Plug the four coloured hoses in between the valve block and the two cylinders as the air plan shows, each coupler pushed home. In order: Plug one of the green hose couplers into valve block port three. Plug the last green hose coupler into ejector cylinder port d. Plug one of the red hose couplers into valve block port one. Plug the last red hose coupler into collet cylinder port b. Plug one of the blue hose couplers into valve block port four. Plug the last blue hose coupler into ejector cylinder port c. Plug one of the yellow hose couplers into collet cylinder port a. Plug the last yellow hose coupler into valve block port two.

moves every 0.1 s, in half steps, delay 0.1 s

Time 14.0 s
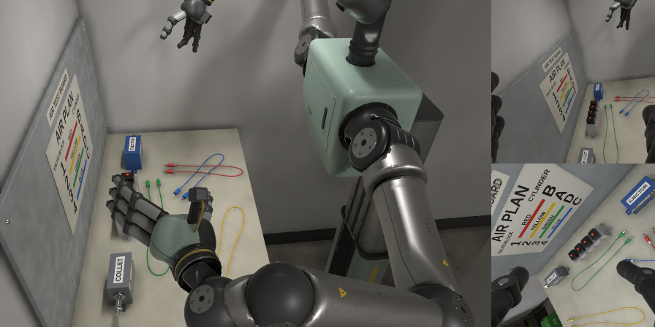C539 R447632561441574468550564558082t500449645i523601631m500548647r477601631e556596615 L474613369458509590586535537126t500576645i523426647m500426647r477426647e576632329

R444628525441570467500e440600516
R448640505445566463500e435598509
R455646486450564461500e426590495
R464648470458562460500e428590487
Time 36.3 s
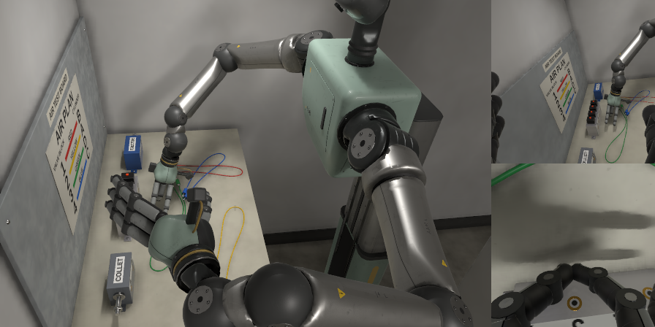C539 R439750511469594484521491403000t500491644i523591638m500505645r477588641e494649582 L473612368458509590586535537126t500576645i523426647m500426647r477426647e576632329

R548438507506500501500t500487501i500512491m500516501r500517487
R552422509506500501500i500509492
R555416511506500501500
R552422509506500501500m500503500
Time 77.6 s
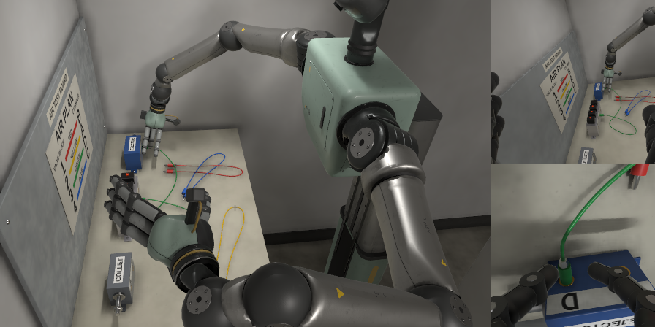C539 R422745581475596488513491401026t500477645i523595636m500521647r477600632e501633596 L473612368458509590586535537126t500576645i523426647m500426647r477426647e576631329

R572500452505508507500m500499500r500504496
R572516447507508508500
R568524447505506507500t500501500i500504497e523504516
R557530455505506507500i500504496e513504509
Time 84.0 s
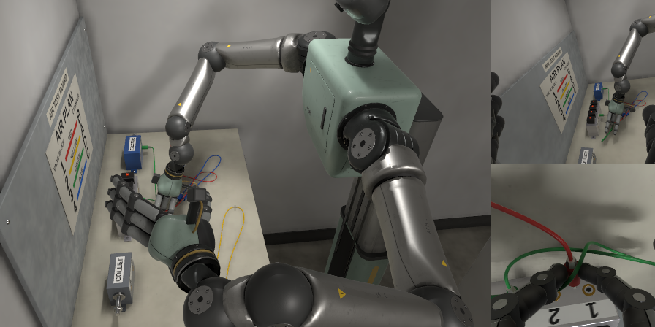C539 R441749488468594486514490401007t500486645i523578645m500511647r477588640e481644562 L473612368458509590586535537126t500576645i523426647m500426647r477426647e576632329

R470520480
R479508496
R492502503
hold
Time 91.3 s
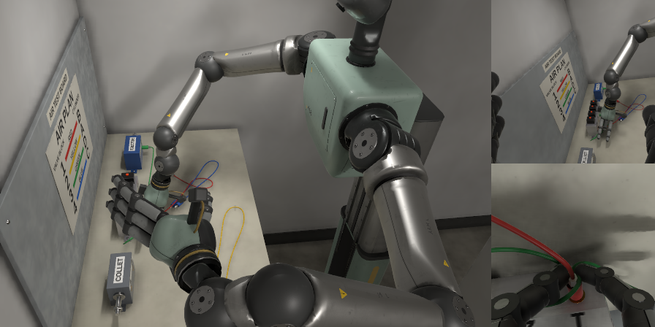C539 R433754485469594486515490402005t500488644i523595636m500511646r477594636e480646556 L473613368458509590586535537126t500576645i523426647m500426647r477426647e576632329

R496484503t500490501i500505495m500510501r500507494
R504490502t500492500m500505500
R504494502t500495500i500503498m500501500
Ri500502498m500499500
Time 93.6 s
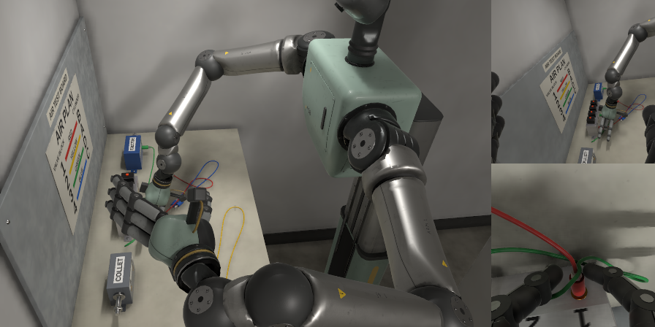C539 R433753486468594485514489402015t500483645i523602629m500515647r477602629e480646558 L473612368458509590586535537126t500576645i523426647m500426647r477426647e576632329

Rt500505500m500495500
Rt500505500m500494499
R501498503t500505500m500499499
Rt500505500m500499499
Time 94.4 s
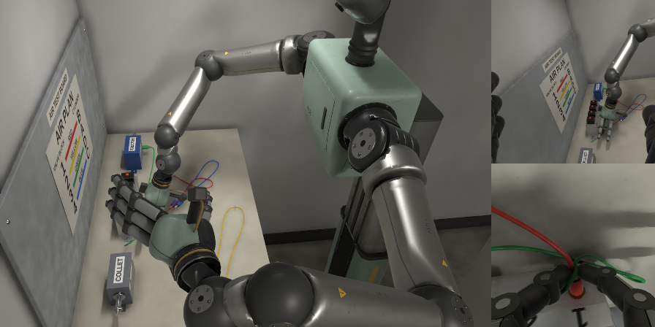C539 R433752485468594485514490402003t500490645i523599632m500510646r477599632e480646557 L474612368458509590586535537126t500576645i523426647m500426647r477426647e576632329

R483494498t500526484i500494505r500494505
R479494498i500493505m500460472r500493505
R476492499i500493505r500493505
R474492498i500493504r500493504
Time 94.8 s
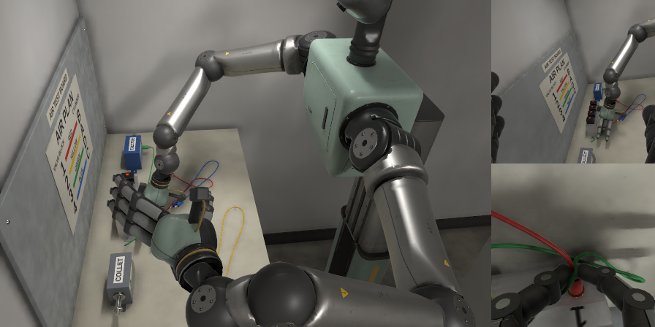C539 R432752485469594486515490402002t500490644i523591638m500510646r477591638e480646556 L474612368458509590586535537126t500576645i523426647m500426647r477426647e576632329

R477492497i500493504r500493504
Ri500493504r500493504
Ri500493504r500493504
hold
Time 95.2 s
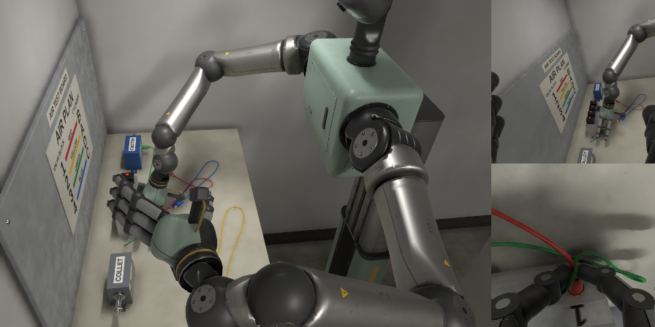C539 R432752485469594486515490402002t500490644i523583643m500510646r477583643e480646555 L474612368458509590586535537126t500576645i523426647m500426647r477426647e576631329

Ri500496502r500496502
R488494498t500522487i500501499m500464477r500502499
R496496500t500511495i500512493m500480490r500512493e498494499
R500496500t500499500i500514492m500497499r500518488
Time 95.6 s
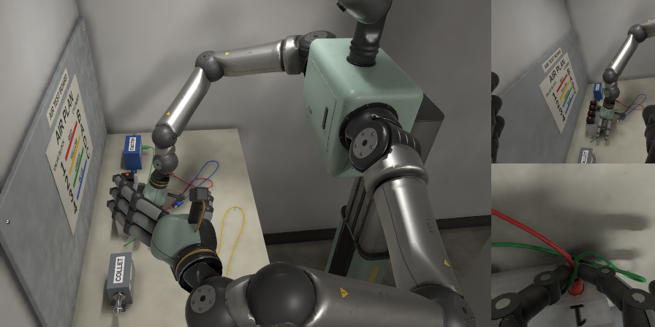C539 R432752485469594485515490402003t500490644i523583643m500510646r477584643e480646555 L474612368458509590586535537126t500576645i523426647m500426647r477426647e576631329

R502494501t500497501i500513491m500501500r500517488
R512492504i500512491m500501500r500512491
R523492508i500510492
R536494512r500503497
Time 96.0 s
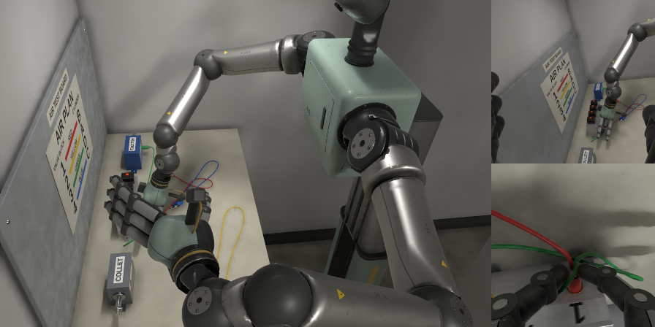C539 R434751485468594485514489402007t500487645i523600631m500511647r477602630e480645557 L473613368458509590586535537126t500576645i523426647m500426647r477426647e576632329

R543496518r500501499
R544498523
R545498526
R543500527
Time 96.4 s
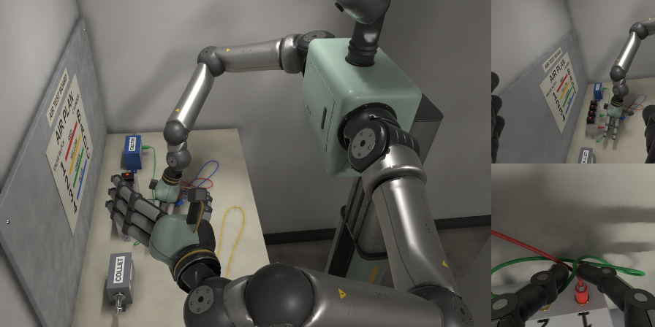C539 R443751489468593485514489402007t500487645i523602629m500511647r477603629e482645564 L474612368458509590586535537126t500576645i523426647m500426647r477426647e576632329

R537502524e509498522
R528504519e505496516
R518502514
R512500508
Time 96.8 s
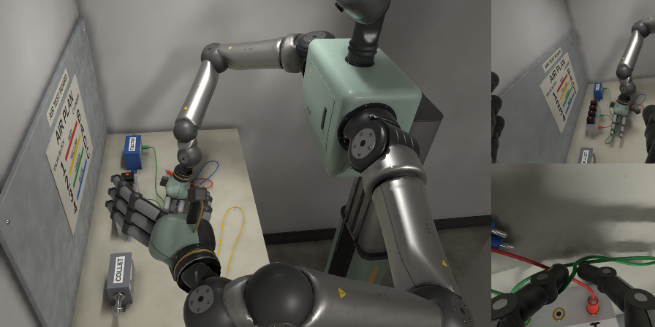C539 R449751493468593485514489402007t500487645i523602629m500511647r477603629e484645569 L474612368458509590586535537126t500576645i523426647m500426647r477426647e576632329

hold
hold
Rm500501500
Rt500496500m500504500
Rt500493500m500507500
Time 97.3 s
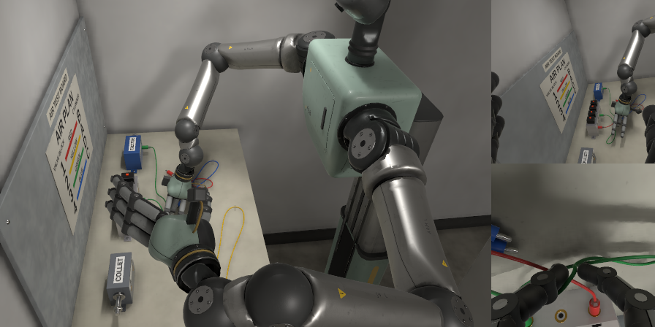C539 R450752493468594485514489402009t500486645i523602629m500512647r477603629e484645569 L473612368458509590586535537126t500576645i523426647m500426647r477426647e576632329

Rt500492500m500507500
Rm500505500
hold
hold
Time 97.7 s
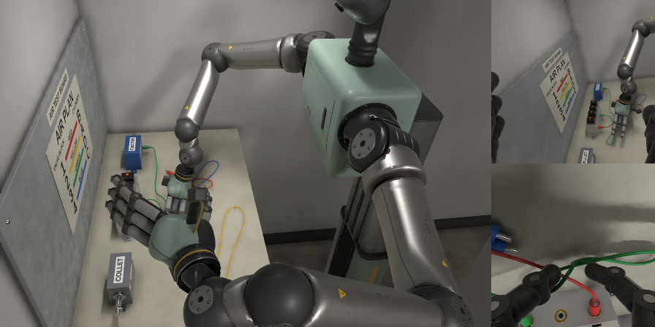C539 R450752493468594485514489402024t500478645i523602629m500519647r477603629e484645569 L474612368458509590586535537126t500576645i523426647m500426647r477426647e576632329

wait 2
R504486505
R507466508
R504458536500506500500
R498464569503516499500
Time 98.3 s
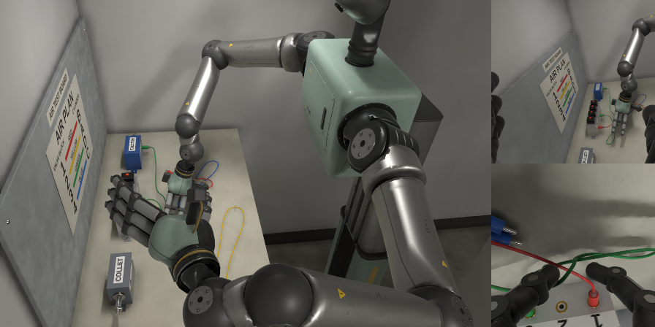C539 R450746496468594486513490401024t500478645i523602629m500520647r477603629e486642573 L473612368458509590586535537126t500576645i523426647m500426647r477426647e576632329

R492476593503526499500e524478549
R488490602503532499500e525480547
R485500603504536500500
R483502602504538500500
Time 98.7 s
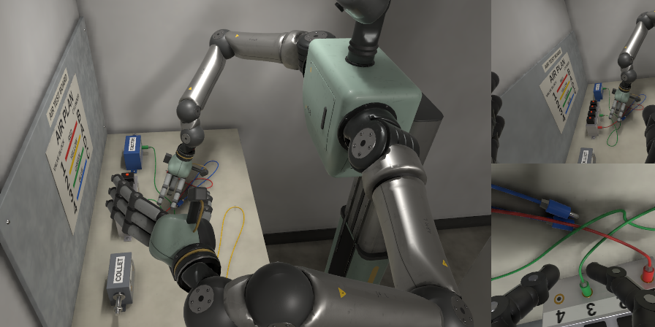C539 R447743518466594496489492401024t500478645i523602629m500520647r477603629e492638584 L474612369458509590586535537126t500576645i523426647m500426647r477426647e576632329

R485506603504538500500
R483508606505538498500
R485512603505536498500e517496520
R484518600505536498500e512496515
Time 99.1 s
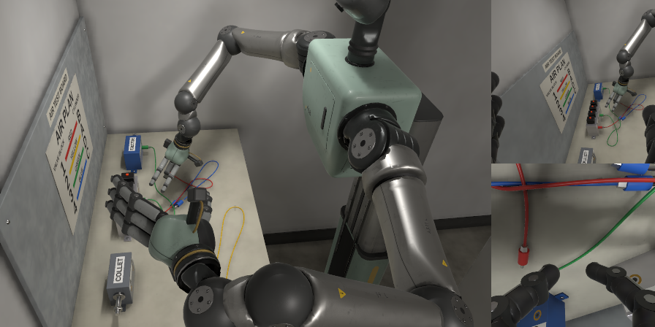C539 R444745540468594509462496408024t500478645i523602629m500520647r477603629e497637591 L474612368458509590586535537126t500576645i523426647m500426647r477426647e576632329

R485526589504538497500e505508503
R489536569504538497500e496516491
R492538541503532499500
R499532515503522499500
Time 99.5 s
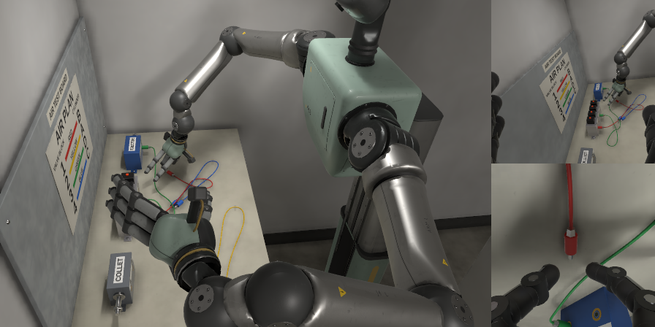C539 R441753556473594520438499421024t500478645i523602629m500520647r477603629e497640590 L473612369458510590586535537126t500576645i523426647m500426647r477426647e576631329

R501518503503512499500
R503506499
hold
hold
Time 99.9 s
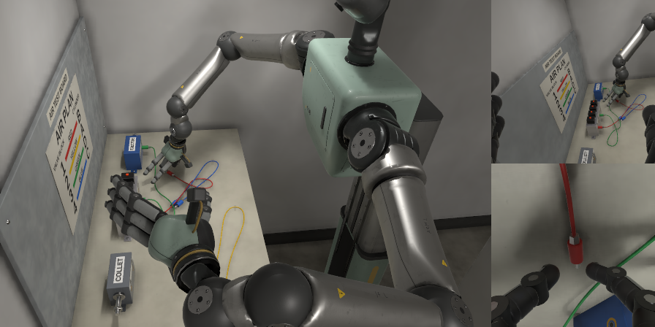C539 R441755556475594522434500425024t500478645i523602629m500520647r477603629e496642588 L473612368458509590586535537126t500576645i523426647m500426647r477426647e576631329

hold
R503500499
R505500494
R507502490
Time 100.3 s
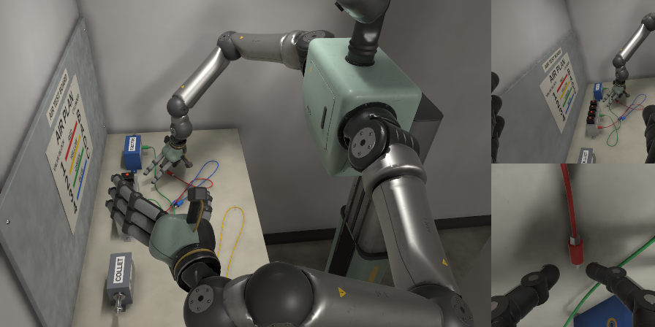C539 R441755555475594522434500425024t500478645i523602629m500520647r477603629e496642588 L473612368458509590586535537126t500576645i523426647m500426647r477426647e576631329

R508502493
R508504493499502502500
R508504493
R505506494
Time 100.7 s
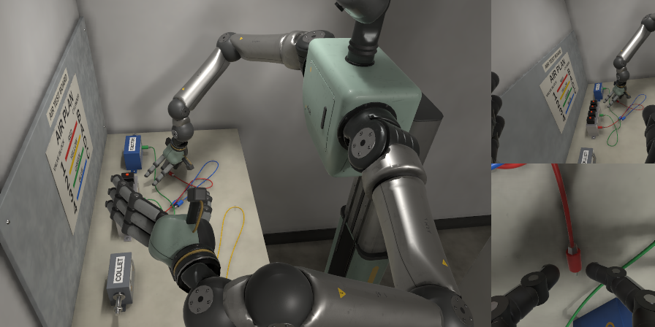C539 R442756553475594522434500425024t500478645i523602629m500520647r477603629e496643587 L474612368458509590586535537126t500576645i523426647m500426647r477426647e576631329

R504508497
R502510501
R503510504
R503510504
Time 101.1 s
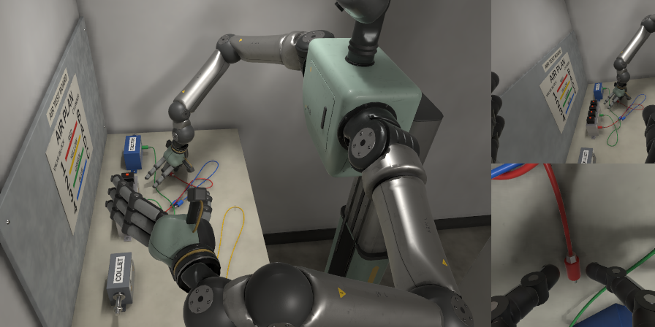C539 R443759553475594522434500425024t500478645i523602629m500520647r477603629e495644586 L473612368458509590586535537126t500576645i523426647m500426647r477426647e576631329

R502510501
R502508501
R502508501
R502498501
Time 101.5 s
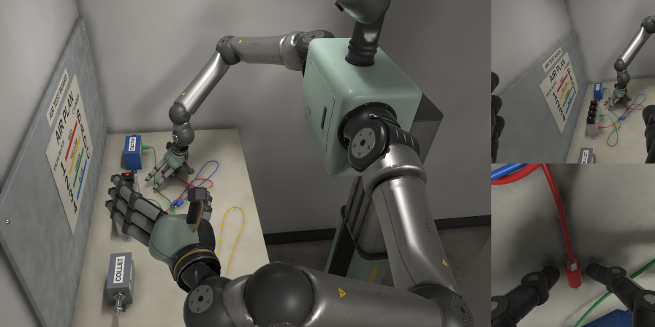C539 R443760553475594522434500425024t500478645i523602629m500520647r477603629e495645585 L474612368458509590586535537126t500576645i523426647m500426647r477426647e576631329

hold
R501500503
hold
hold
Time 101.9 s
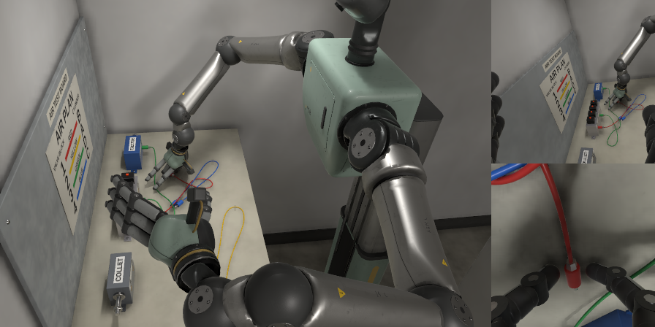C539 R443760553475594522434500425024t500478645i523602629m500520647r477603629e495645586 L474612368458509590586535537126t500576645i523426647m500426647r477426647e576631329

hold
Rt500501500
Rt500504500m500496500
Rt500505500m500495500
Rt500505500m500495500
Rt500505500m500495500
Rt500505500m500495500
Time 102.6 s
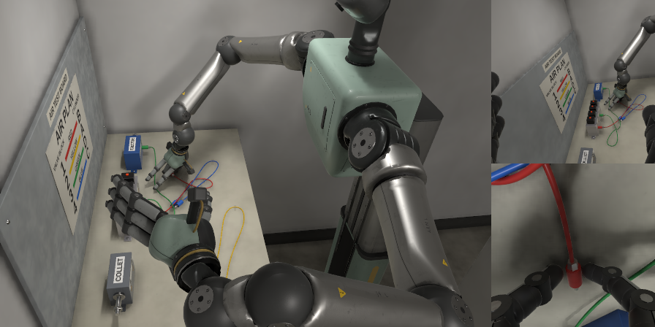C539 R443760553475594522434500425015t500483645i523602629m500515647r477603629e495645586 L474612368458509590586535537126t500576645i523426647m500426647r477426647e576631329

Rt500505500m500495500
Rt500503499m500495498
Rt500508496i500495504m500487494r500495504
Rt500513493i500494505m500479489r500494505
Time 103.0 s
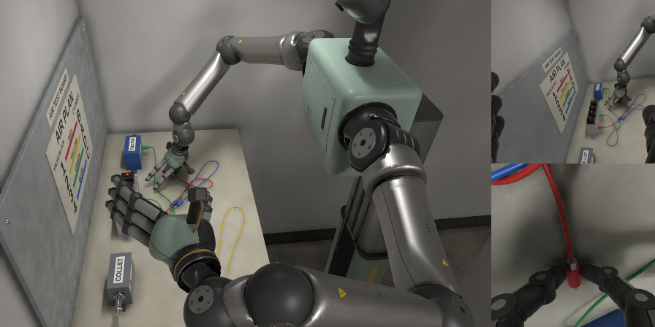C539 R443760553475594522434500425010t500485645i523602629m500513647r477602629e495645586 L474612368458509590586535537126t500576645i523426647m500426647r477426647e576631329

Rt500512494i500494505m500482491r500494505
Rt500507497i500494505m500489495r500494505
Rt500505498i500494505m500492497r500494505
Ri500493505r500493505
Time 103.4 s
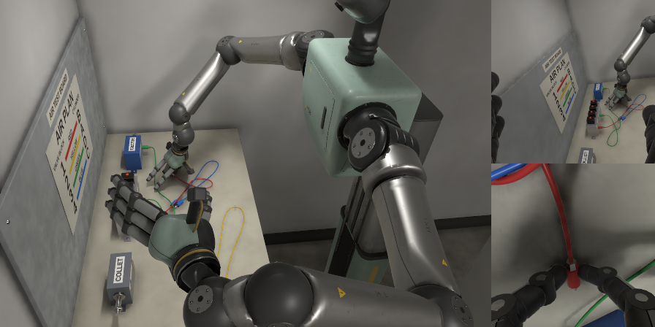C539 R443760553475594522434500425009t500485644i523595636m500512646r477595635e495645586 L473612368458509590586535537126t500576645i523426647m500426647r477426647e576631329

Rt500506498i500493504m500491496r500493504
Ri500496503r500494504
Ri500494504m500490496r500494504
Rr500494503
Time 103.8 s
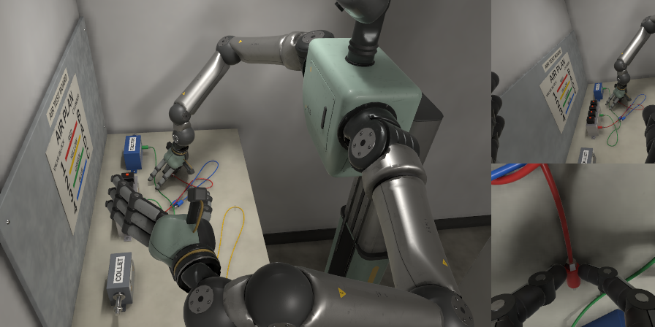C539 R443760553474594522434499425009t500485645i523590639m500512646r477587641e496645586 L474612368458509590586535537126t500576645i523426647m500426647r477426647e576631329

Ri500498501r500497501
Rt500507497m500489496r500499500
Rt500509497i500498501m500487495r500497501
Rt500507498i500495503m500491497r500495502
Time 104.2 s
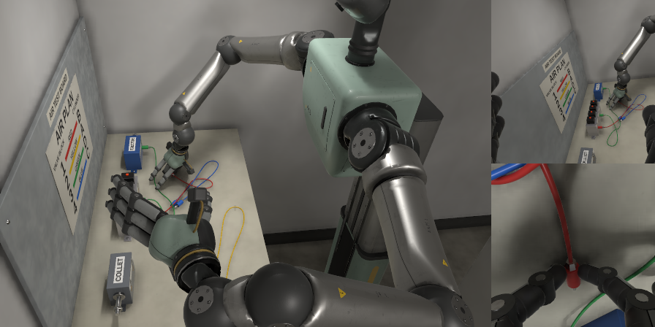C539 R443760553474594522434499425009t500485645i523589639m500511646r477583643e496645586 L474612368458509590586535537126t500576645i523426647m500426647r477426647e576631329

hold
hold
R502480501t500508497m500488495
R503462495500498500500t500510496m500485494
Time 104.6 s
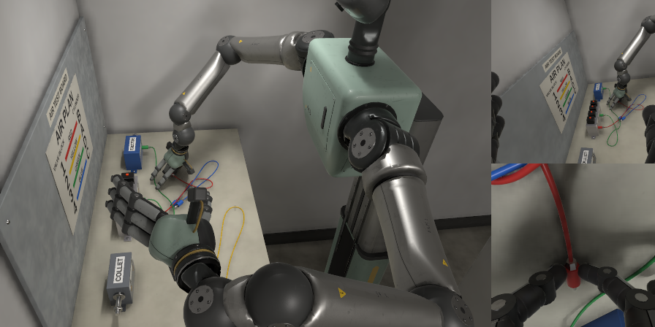C539 R443760553475594522434499425009t500485645i523588640m500512646r477578645e496644586 L474612368458509590586535537126t500576645i523426647m500426647r477426647e576631329

R505450469500494500500t500508497i500497502m500487495
R509448439500488500500t500507497i500498501m500490496
R510456415499482502500t500508497m500489495
R511470404499478502500t500509496m500487494e468496458
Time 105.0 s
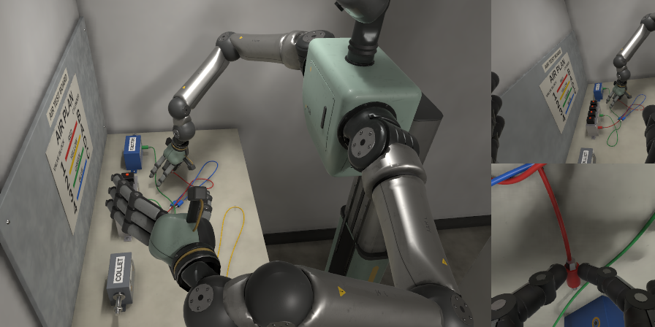C539 R444749544473594519439499421009t500485645i523583643m500511646r477578645e493642585 L474612369458510590586535537126t500576645i523426647m500426647r477426647e576631329

R512482403499476502500t500508497i500499500m500489495e466500453
R510488402497474501500t500507497m500490496e468504449
R512490403498474499500i500498501
R513492401497476501500i500497501
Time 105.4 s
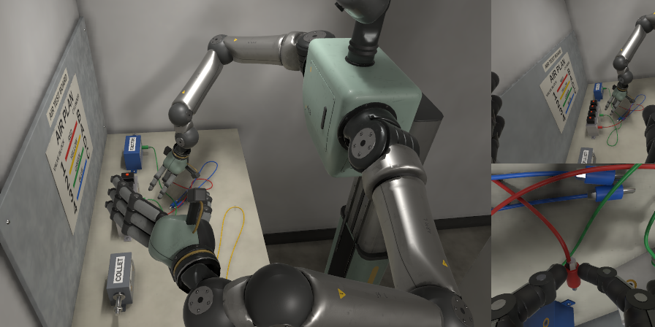C539 R446746522469594513455497411009t500485645i523582643m500511646r477578645e486642574 L473613368458509590586535537126t500576645i523426647m500426647r477426647e576631329

R513494401497476501500
R513494405497476501500
R510494402497476501500i500498501e475504435
R510496402497476501500e477504432
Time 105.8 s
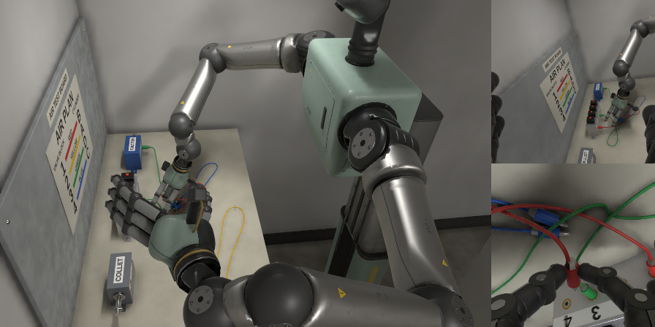C539 R448745499467594505472495404009t500485645i523579645m500511646r477578645e481644561 L474612368458509590586535537126t500576645i523426647m500426647r477426647e576631329

R510496402497476501500e481508432
R512498403497476501500e485508434
R509498404496476500500e489506431
R508500403496476500500e490504427
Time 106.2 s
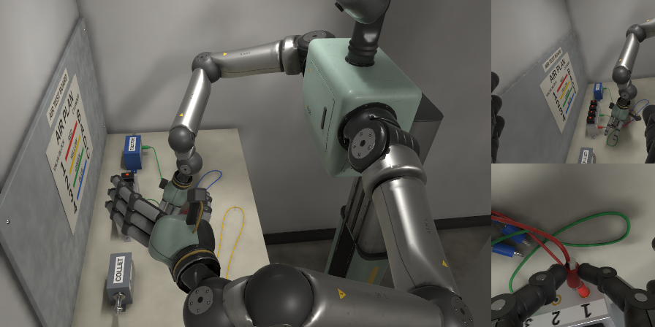C539 R450744477466594497490494401008t500485645i523578645m500511646r477578645e477646545 L473612368458509590586535537126t500576645i523426647m500426647r477426647e576631329

R507502404497476501500
R505504403497474501500
R501510403496474500500
R494514407496476500500
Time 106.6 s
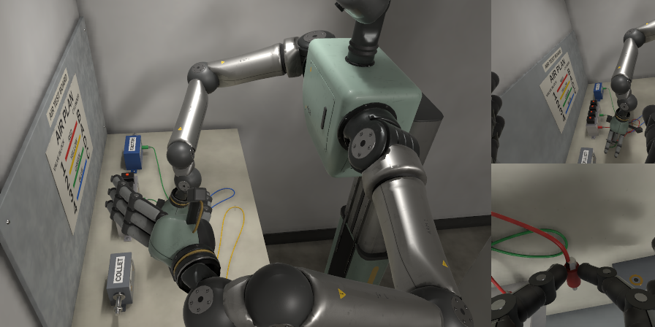C539 R451746452468594488511491401008t500485645i523577645m500511646r477578645e477648530 L473612368458509590586535537126t500576645i523426647m500426647r477426647e576632329

R484522426497482501500m500489495
R473526448497488501500t500509496m500487494
R470520475497494501500t500510496m500485493
R476512494t500510496m500486494
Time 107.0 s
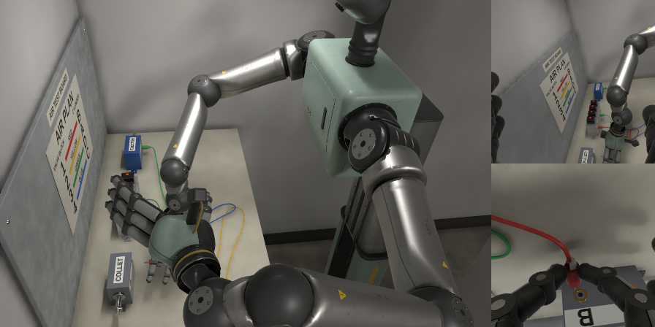C539 R446751439469594484521490403000t500490643i523577645m500504643r477578645e479650519 L473613368458509590586535537126t500576645i523426647m500426647r477426647e576632329

R487504502500498500500t500509497m500488495
R503498504500500500500t500497502i500525484m500506504r500524484
Rt500500502m500503503
Rt500502501m500500502r500519487
